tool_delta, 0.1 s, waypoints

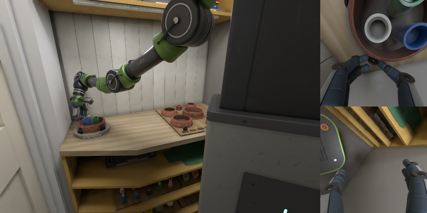R 475 502 567, 10 89 45, 38 -45 81, 126, tips 0 -75 146, 12 74 147, -12 74 147. L -482 354 829, -11 99 7, -7 6 -100, 18, tips 0 17 146, 12 -20 147, -12 -15 145. Base. Camera 1239, 0 32 95, 100 0 0

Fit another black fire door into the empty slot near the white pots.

R500500500499500500500i500500500m500500500 L501500511499500501486t500496499i500507498m500500500 B500500500
